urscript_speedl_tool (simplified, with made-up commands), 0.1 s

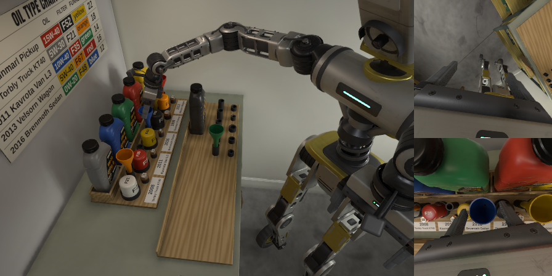R -244 665 857, -34 94 -3, -6 1 100, 72. L 277 458 232, 0 100 0, -50 0 86, 110. Base. Camera 812, 0 69 72, 100 0 0

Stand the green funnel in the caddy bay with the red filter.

right: speedl(in_tool([0.030, -0.011, -0.119, 0.03, 0.00, -0.07]), a=5)
right: rq_move(88)
left: speedl(in_tool([0.000, 0.000, 0.000, 0.00, 0.00, 0.00]), a=5)
left: rq_move(0)
set_base([0.000, 0.000, 0.00])
